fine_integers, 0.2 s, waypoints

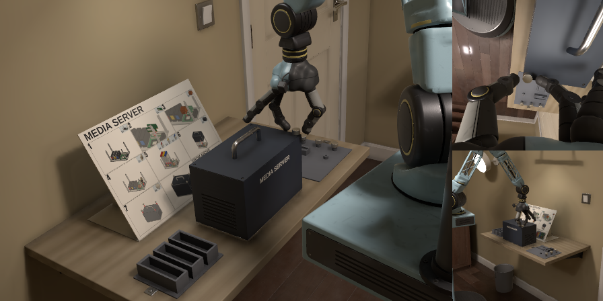R 537 -199 206, 0 0 -100, 95 30 0, 32, tips 0 -29 176, 30 125 157, 0 27 177, -30 124 157. Base. Camera -271 776 796, 66 -59 -46, -70 -71 -8
53694,-19886,20597,-18554,-25350,-3,3185,0,-2862,17566,3034,12457,15681,0,2653,17747,-3034,12429,15700,0,0,0

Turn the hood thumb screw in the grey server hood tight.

53690,-19829,20555,-18551,-25334,0,3146,0,-2811,17584,3034,12484,15657,0,2665,17741,-3034,12350,15745,-1,0,0
